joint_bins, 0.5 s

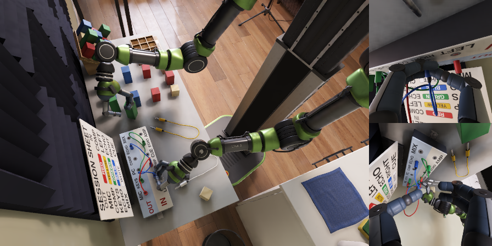R joints 24 19 90 53 -88 161, 576 -272 976, -10 60 -79, -96 -27 -8, 28, tips 0 -23 129, 12 22 131, -12 22 131. L joints -30 3 82 -62 -41 -55, 610 -15 838, 63 -42 -65, 66 73 18, 0, tips 0 6 126, 12 4 127, -12 -14 131. Torso joints 673. Base. Camera 679 177 1747, -32 -32 -89, -80 60 7

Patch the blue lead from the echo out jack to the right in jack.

128 129 127 128 128 128 57 128 128 128 128 128 128 128 128 128 128 129 124 125 129 132 0 128 128 128 128 128 128 128 128 128 128 128 128 128
